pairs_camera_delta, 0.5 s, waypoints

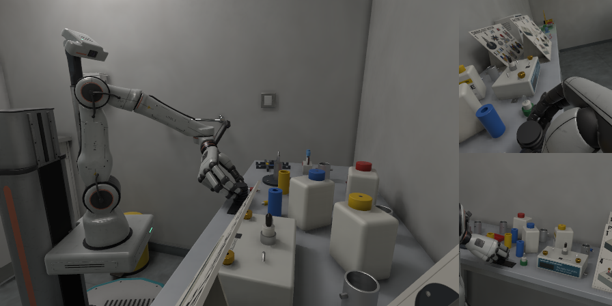R 30 119 820, 69 70 -17, -42 21 -88, 42, tips 21 33 177, 33 97 178, 9 97 178, -14 60 80, -31 60 72. Base. Camera 1224, 0 -97 -23

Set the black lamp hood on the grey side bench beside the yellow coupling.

position x=-7 y=-11 z=+0 grip=+15 thumb thumb_x=+0 thumb_y=-8 thumb_z=+0 index index_x=+0 index_y=+8 index_z=+0 middle middle_x=+0 middle_y=+9 middle_z=+0 ring ring_x=+0 ring_y=-1 ring_z=+2 little little_x=+0 little_y=-1 little_z=+3 | base forward=+0 left=+0 turn_left=+0.0
